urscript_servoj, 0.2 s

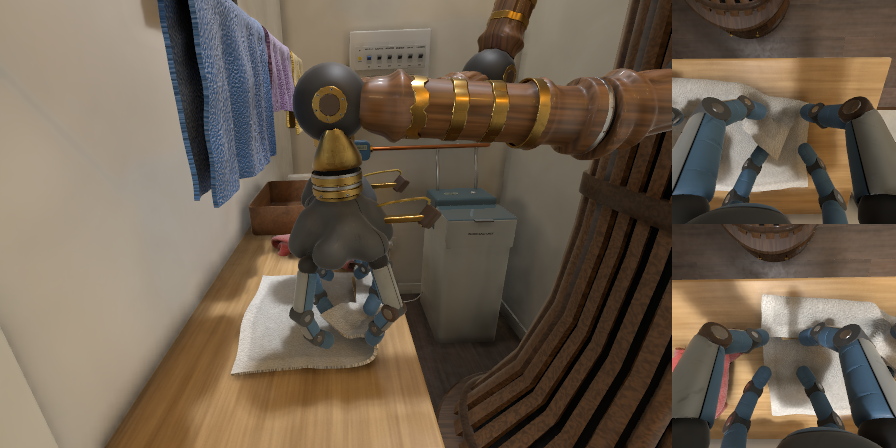R joints -25 15 -12 77 4 -94 -8, 539 73 905, -5 -1 -100, 71 70 -4, 60, tips 0 -40 179, 39 0 179, 0 39 179, -39 0 179. L joints 8 1 -8 94 0 -98 -45, 533 245 908, -5 1 -100, -71 70 4, 65, tips 0 42 179, 44 0 179, 0 -42 179, -42 0 179. Torso joints 667. Base. Camera 534 632 1202, 3 -93 -36, -100 -2 -3
servoj([-0.4301, 0.2560, -0.2092, 1.3408, 0.0755, -1.6328, -0.1473]) # right
rq_move(177) # right
set_thumb([0.000, -0.040, 0.179]) # right
set_index([0.039, 0.000, 0.179]) # right
set_middle([0.000, 0.039, 0.179]) # right
set_ring([-0.039, 0.000, 0.179]) # right
servoj([0.1377, 0.0144, -0.1362, 1.6442, -0.0044, -1.7041, -0.7846]) # left
rq_move(170) # left
set_thumb([0.000, 0.042, 0.179]) # left
set_index([0.044, 0.000, 0.179]) # left
set_middle([0.000, -0.042, 0.179]) # left
set_ring([-0.042, 0.000, 0.179]) # left
set_torso([0.667])
set_base([0.000, 0.000, 0.0000])

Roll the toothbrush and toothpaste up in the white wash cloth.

servoj([-0.4270, 0.2481, -0.2112, 1.3552, 0.0599, -1.6088, -0.1485]) # right
rq_move(165) # right
set_thumb([0.000, -0.046, 0.179]) # right
set_index([0.045, 0.000, 0.179]) # right
set_middle([0.000, 0.046, 0.179]) # right
set_ring([-0.045, 0.000, 0.179]) # right
servoj([0.1386, 0.0095, -0.1349, 1.6552, -0.0030, -1.6753, -0.7865]) # left
rq_move(163) # left
set_thumb([0.000, 0.045, 0.179]) # left
set_index([0.046, 0.000, 0.179]) # left
set_middle([0.000, -0.045, 0.179]) # left
set_ring([-0.045, 0.000, 0.179]) # left
set_base([0.000, 0.000, 0.0002])
